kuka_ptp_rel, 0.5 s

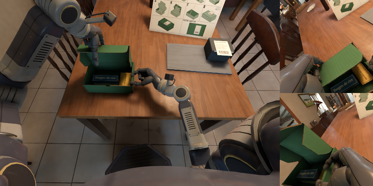R joints -23 -8 23 105 67 -46 13, 462 -38 835, 15 94 -29, 99 -16 2, 17, tips 21 22 124, 19 65 124, 6 44 72, -10 41 64, -21 40 58. L joints 25 74 -57 97 51 -104 43, 507 85 970, -13 3 -99, -97 18 13, 73, tips 15 12 123, 15 -108 123, 6 -43 74, -10 -40 66, -21 -39 60. Torso joints 493. Base. Head -9 60. Camera 96 -10 1337, 49 -8 -87, -16 -99 0

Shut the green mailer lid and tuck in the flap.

R: PTP_REL {A1 0.02, A2 0.07, A3 0.04, A4 0.08, A5 -0.12, A6 -0.12, A7 0.16}
R: GRIP(26.7)
L: PTP_REL {A1 7.79, A2 -1.97, A3 -9.53, A4 10.92, A5 2.26, A6 3.49, A7 7.61}
L: GRIP(70.8)
L: SET_index({index_x 0.1, index_y 2.5, index_z 1.1})
L: SET_middle({middle_x 1.1, middle_y -0.1, middle_z 0.0})
SET_torso({t1 -0.8})
